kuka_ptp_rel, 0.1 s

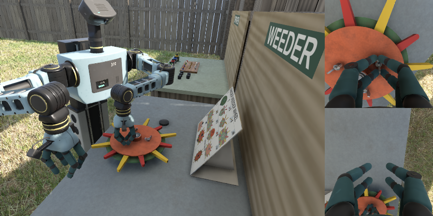R joints 88 80 -75 104 -88 102 2, 434 -409 198, 2 -1 -100, -92 -39 -1, 30, tips 19 -23 131, 19 23 131, -19 23 131, -19 -23 131. L joints 86 -5 -90 86 -94 90 -40, 362 -125 99, 0 0 -100, -67 -75 0, 0, tips 19 5 130, 19 -11 131, -19 -6 130, -19 10 132. Torso joints 677. Base. Camera 898 -578 619, -53 71 -46, 79 61 3

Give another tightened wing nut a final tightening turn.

R: PTP_REL {A1 -0.01, A2 0.01, A3 -0.01, A4 -0.04, A5 0.00, A6 -0.02, A7 -0.05}
R: GRIP(29.4)
L: PTP_REL {A1 0.00, A2 -0.05, A3 0.00, A4 -0.07, A5 0.00, A6 0.01, A7 -0.02}
L: GRIP(6.7)
L: SET_thumb({thumb_x 0.0, thumb_y 2.9, thumb_z 0.3})
L: SET_index({index_x 0.0, index_y -2.7, index_z 0.2})
L: SET_middle({middle_x 0.0, middle_y -2.5, middle_z 0.2})
L: SET_ring({ring_x 0.0, ring_y 2.1, ring_z 0.3})
